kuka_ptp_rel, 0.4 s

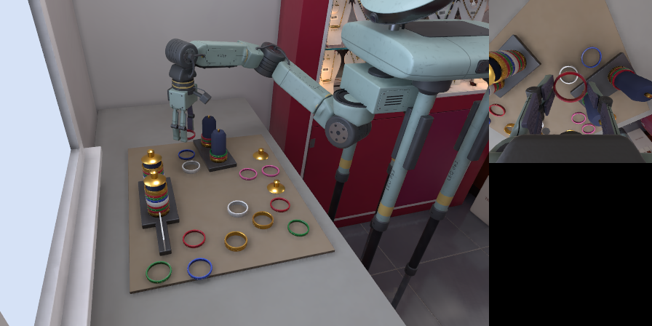R joints 61 111 -78 90 -69 101 -113, 732 -114 149, 1 0 -100, -56 -83 -1, 58. Torso joints 615. Base. Camera 811 860 691, -23 -79 -56, -97 25 4

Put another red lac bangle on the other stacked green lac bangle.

PTP_REL {A1 12.32, A2 0.86, A3 7.79, A4 14.25, A5 5.53, A6 0.87, A7 3.58}
GRIP(48.8)
SET_torso({t1 -1.0})
